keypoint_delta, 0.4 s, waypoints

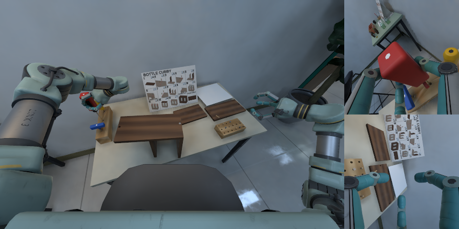R 424 408 429, -59 39 70, 42 -59 69, 56, tips 0 -36 137, 31 18 137, -31 18 137. L -475 444 467, -89 43 -13, -8 14 99, 31, tips 0 38 146, 4 -15 141, -12 -13 143. Base. Head 0 49. Camera 688, 0 76 66, 100 0 0

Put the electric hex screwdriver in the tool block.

R500500500502497503499503497t500500500i500500500m499501500 L501536501501498485499502515t500453474i501531491m514530480 B500500500
